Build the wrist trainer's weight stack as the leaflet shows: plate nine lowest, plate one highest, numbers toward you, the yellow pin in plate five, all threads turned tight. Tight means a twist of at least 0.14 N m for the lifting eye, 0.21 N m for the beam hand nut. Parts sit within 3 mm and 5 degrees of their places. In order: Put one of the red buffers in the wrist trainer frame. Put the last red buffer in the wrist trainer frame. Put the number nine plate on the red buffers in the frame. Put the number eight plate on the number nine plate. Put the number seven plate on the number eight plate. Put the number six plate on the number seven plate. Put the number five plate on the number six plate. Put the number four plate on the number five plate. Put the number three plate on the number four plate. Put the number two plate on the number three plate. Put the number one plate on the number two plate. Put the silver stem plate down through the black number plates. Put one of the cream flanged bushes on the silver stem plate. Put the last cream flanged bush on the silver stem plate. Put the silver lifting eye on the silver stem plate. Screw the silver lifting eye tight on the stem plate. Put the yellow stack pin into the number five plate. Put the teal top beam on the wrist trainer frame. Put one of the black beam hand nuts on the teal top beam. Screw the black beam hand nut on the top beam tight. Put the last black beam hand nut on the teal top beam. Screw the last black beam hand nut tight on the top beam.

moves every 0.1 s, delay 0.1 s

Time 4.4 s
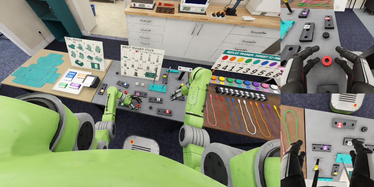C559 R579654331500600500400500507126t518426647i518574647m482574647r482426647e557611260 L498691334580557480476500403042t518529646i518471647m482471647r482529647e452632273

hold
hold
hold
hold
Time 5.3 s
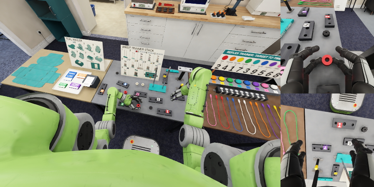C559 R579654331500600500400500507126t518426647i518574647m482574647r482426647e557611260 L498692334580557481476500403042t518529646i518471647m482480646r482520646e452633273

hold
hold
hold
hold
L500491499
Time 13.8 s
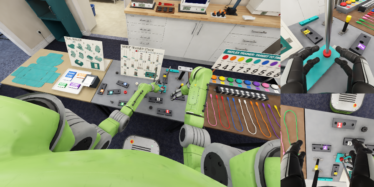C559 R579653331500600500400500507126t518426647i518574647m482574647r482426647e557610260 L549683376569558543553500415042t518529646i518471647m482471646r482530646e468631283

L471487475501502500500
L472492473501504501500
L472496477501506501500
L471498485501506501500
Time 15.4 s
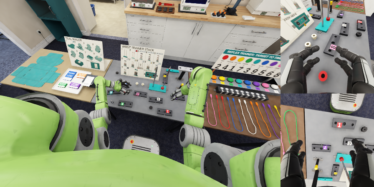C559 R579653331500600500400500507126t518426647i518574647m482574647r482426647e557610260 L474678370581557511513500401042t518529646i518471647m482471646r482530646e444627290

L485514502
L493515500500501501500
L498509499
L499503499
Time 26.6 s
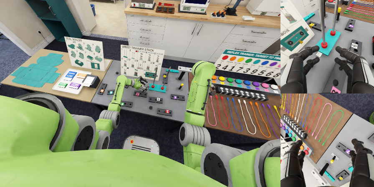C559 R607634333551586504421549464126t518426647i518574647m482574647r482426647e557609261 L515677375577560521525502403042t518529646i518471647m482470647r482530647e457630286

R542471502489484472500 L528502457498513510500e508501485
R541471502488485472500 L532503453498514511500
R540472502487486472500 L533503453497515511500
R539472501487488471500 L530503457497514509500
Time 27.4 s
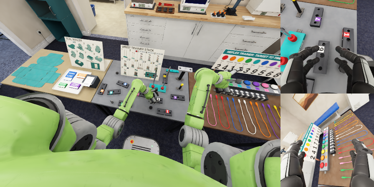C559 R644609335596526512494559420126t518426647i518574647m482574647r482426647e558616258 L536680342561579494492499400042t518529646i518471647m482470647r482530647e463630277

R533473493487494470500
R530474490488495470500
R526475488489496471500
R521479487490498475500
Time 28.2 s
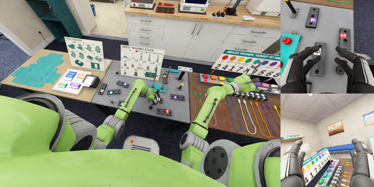C559 R664590328592468521530524408126t518426647i518574647m482574647r482426647e561624253 L537680341561579492490498401042t518529646i518471647m482470647r482530647e463630277

R500498497
hold
hold
hold
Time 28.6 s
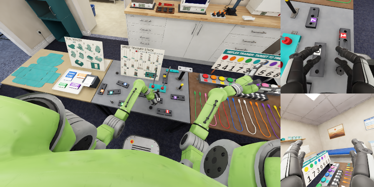C559 R665589327590463522531522407126t518426647i518574647m482574647r482426647e562625253 L537680341561579492490498401042t518529646i518471647m482470647r482530647e463630277

hold
hold
hold
R498499499
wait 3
B502498504
B506492515
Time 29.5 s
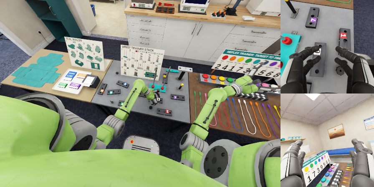C559 R664589327590463522531522407126t518426647i518574647m482574647r482426647e562625252 L537680341561579492490498401042t518529646i518471647m482470647r482530647e463630277

B514483531
B521475547
L503501501 B527469560
B531464568
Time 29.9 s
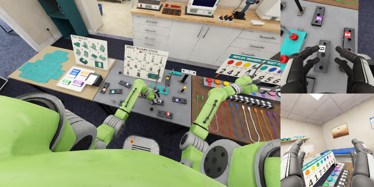C559 R665588327590463522531522407126t518426647i518574647m482574647r482426647e564625254 L538680342561579493490498401042t518529646i518471647m482470647r482530647e465630279

B534462572
B533463572
B531466568
B526470558
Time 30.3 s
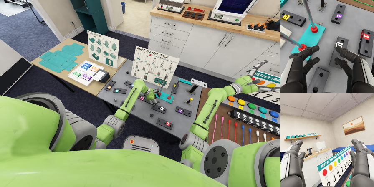C559 R664589327591463522531522407126t518426647i518574647m482574647r482426647e561625253 L536680341561579492490498401042t518529646i518471647m482470647r482530647e462630277

B521476546
R497497497 B513484530
B506493514
hold
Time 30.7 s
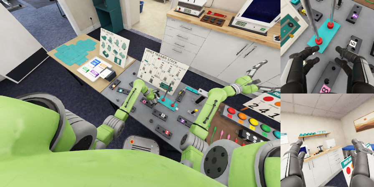C559 R664589326591463521531522407126t518426647i518574647m482574647r482426647e560625251 L536680340561579492490498401042t518529646i518471647m482470647r482530647e462630276

hold
hold
hold
hold
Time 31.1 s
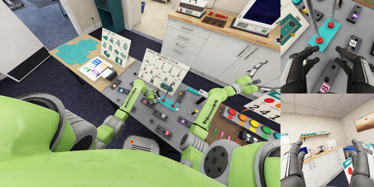C559 R664588327590463521531522407126t518426647i518574647m482574647r482426647e562625253 L537680341561579492490498401042t518529646i518471647m482470647r482530647e464630277

hold
hold
hold
hold
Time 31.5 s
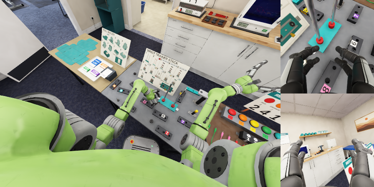C559 R664589327591463522531522407126t518426647i518574647m482574647r482426647e561625252 L537680341561579492490498401042t518529646i518471647m482470647r482530647e463630277

hold
Lt500522501i500510501m500509501r500517501
Lt500525500
Lt500522499i500510500m500510500r500517500
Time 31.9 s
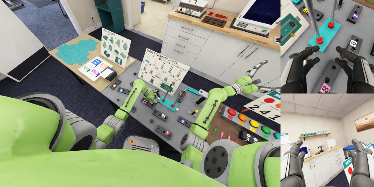C559 R665588327590463522531522407126t518426647i518574647m482574647r482426647e562625253 L537680341561579492490498401046t518535647i518473647m482472647r482533647e463630277

Lt500514499i500508499m500509499r500517498
Lt500509500r500514499
Lt500507500r500511499
Lt500506500m500502500r500507500
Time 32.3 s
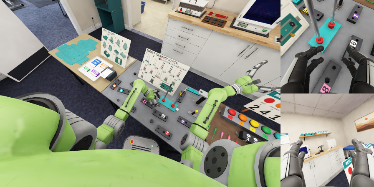C559 R664589327590463522531522407126t518426647i518574647m482574647r482426647e562625252 L537680341561579492490498401060t518560647i518484647m482483647r482556647e463630277

Lr500506500
hold
Lt500501500
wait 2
L502499494502502504500
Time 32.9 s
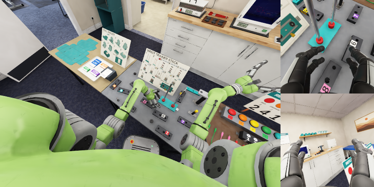C559 R664589327590463522531522407126t518426647i518574647m482574647r482426647e562625252 L537680341561579492490498401065t518566647i518485647m482485647r482565647e463630277

L505499488505505509500
L508498480507510514500
L511498474508513518500
L514497469510516523500
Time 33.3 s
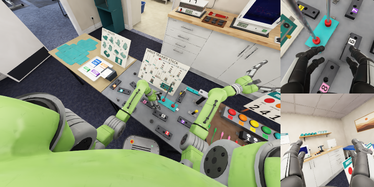C559 R664589327590463522531522407126t518426647i518574647m482574647r482426647e562625252 L539680337551586493483502402065t518566647i518485647m482485647r482565647e465629276

L516498466510518526500
L515500468507518525500
L512503472505516522500
L509508479503512516500
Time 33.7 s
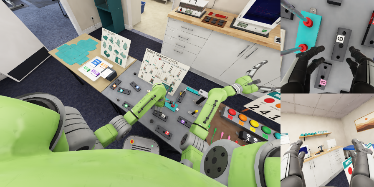C559 R664589327591463521531522407126t518426647i518574647m482574647r482426647e562625253 L544680324519598497458506409065t518566647i518485647m482485647r482565647e474625275

L506513485501509511500
L502517491500505506500
L500518496500502503500
L499512498
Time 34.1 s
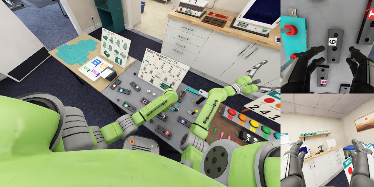C559 R664589327591463521531522407126t518426647i518574647m482574647r482426647e561625253 L546685318500600499446500416065t518566647i518485647m482485647r482565647e481624276

hold
hold
hold
L499506499
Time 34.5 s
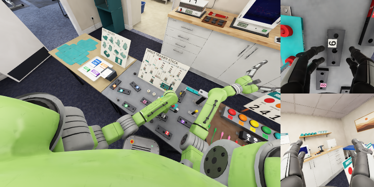C559 R664589327590463522531522407126t518426647i518574647m482574647r482426647e562625253 L546689317499600499446499416065t518566647i518485647m482485647r482565647e481624276

L500512499
L499514499
L499511499
L499509499
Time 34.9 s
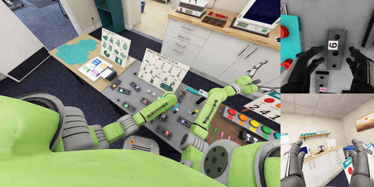C559 R664589327590463522531522407126t518426647i518574647m482574647r482426647e562625253 L546693317499600499446499416065t518566647i518485647m482485647r482565647e482625276

L500506499
hold
hold
L498500499
hold
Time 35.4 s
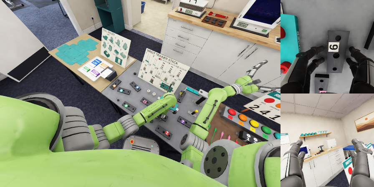C559 R664589327590463522531522407126t518426647i518574647m482574647r482426647e562625253 L546695317500600499446499416065t518566647i518485647m482485647r482565647e482626276

Lt500489500i500503500m500503500r500498500
Lt500484500i500505500m500505500r500495500
Lt500486500i500505500m500505500
Li500505500m500505500r500495500
Lt500497500i500505500m500505500r500495500
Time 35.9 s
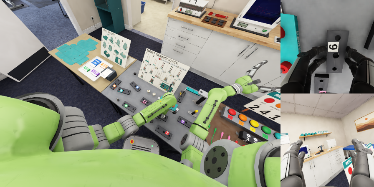C559 R664589327590463522531522407126t518426647i518574647m482574647r482426647e562625253 L546695317500600499446499416048t518554646i518489647m482489647r482561647e482626276

Li500500499m500501500r500495500
Lt500497500i500500499r500495500
Lr500495500
Lr500495500
Lt500483500i500515494m500516493r500483501
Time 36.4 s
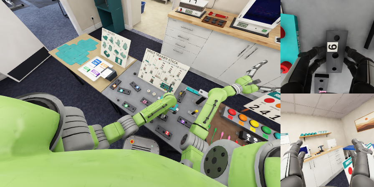C559 R664589327590463522531522407126t518426647i518574647m482574647r482426647e562625253 L546695317500600499445499416048t518553646i518489647m482490647r482554646e482626276

Lt500471497i500530483m500531482r500465497
Lt500461493i500540471m500541470r500451490
hold
Li500539472m500540471r500453491
Lt500463493
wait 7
L499491500
L500482500
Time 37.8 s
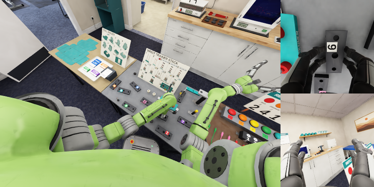C559 R664589327590463522531522407126t518426647i518574647m482574647r482426647e562625253 L546695317499600499446499416043t519550646i518491646m482492646r482551647e482626276

L501470500
L500462498500502500500
L501460497500507500500
L503461496500513500500
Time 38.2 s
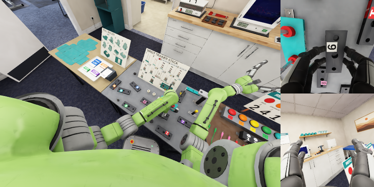C559 R664589327590463522531522407126t518426647i518574647m482574647r482426647e561625252 L546684317500600500444500417043t519550646i518491646m482492646r482551647e481624275

L506462494500522500500
L508461493501528500500e509491502
L510462491501532500500
L510463491501534500500
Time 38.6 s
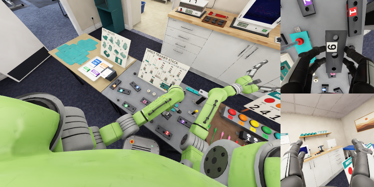C559 R664588327591463522531522407126t518426647i518574647m482574647r482426647e562625252 L549667314501600501417501444043t519550646i518491646m482492646r482551647e483618275

L510463491500535501500
L510463491500535501500
L511464491501534501500
L510465491501534500500e511480500
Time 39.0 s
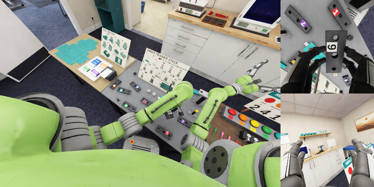C559 R664588327590463522531522407126t518426647i518574647m482574647r482426647e561625253 L553654311501600502401501484043t519550646i518491646m482492646r482551647e486614275

L510466491501534501500
L509466491502534501500
L509468491502534501500
L510467493502533501500
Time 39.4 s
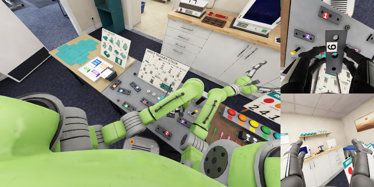C559 R664590327591463522531522407126t518426647i518574647m482574647r482426647e561625252 L557643308502600504405500532043t519550646i518491646m482492646r482551647e490609275

L511467495502533502500
L511468496502533503500
L510468498502533504500
L510468501503533504500
